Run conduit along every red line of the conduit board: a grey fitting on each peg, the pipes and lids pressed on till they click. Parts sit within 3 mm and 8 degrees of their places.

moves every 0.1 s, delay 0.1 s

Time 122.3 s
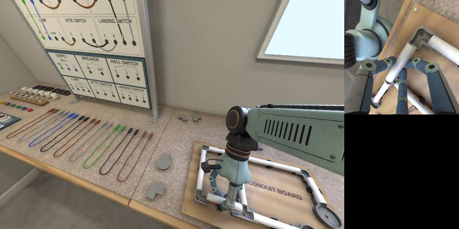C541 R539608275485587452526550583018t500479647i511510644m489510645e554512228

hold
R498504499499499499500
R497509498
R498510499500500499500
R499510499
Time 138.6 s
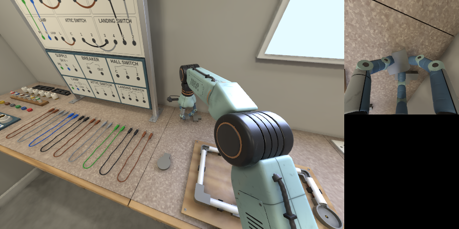C541 R520608371500600509538492592031t500476646i520512646m481512646e540541281

R520492442498470499500
R520496441497469499500
R520496442497470499500
R520497441497469500500
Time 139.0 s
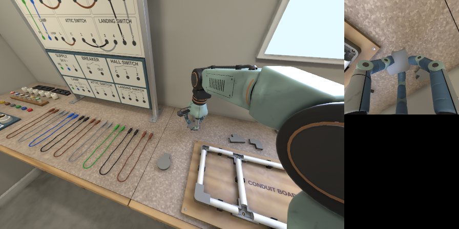C541 R529605346498600507493493599031t500476646i520512646m481512646e548523258

R520499443497470500500
R517503453497475500500
R512507466497482500500
R506506482498490499500
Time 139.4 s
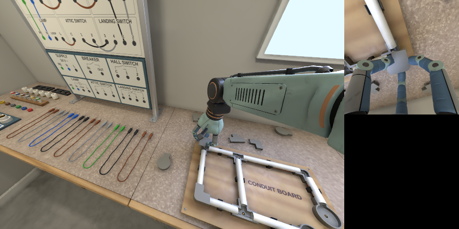C541 R536606326495600504457495590031t500476646i520512646m481512646e552515242

R502503494
Rm511492495
hold
hold
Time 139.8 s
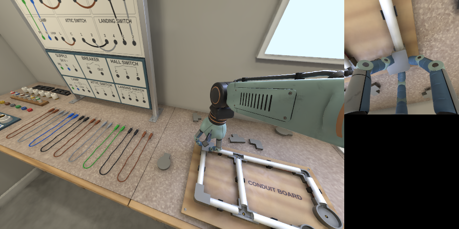C541 R536607324496600503454495589031t500475646i520512646m480511646e552515241

R500503501499501501500
R500507502499502501500
R500508502
R500507500
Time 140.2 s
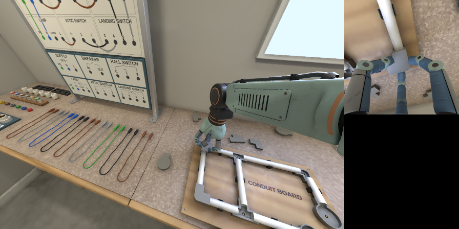C541 R536609324495600502456496589031t500475646i520512646m480511646e552516242

R500506499
R500504500
R500502500
R500501500
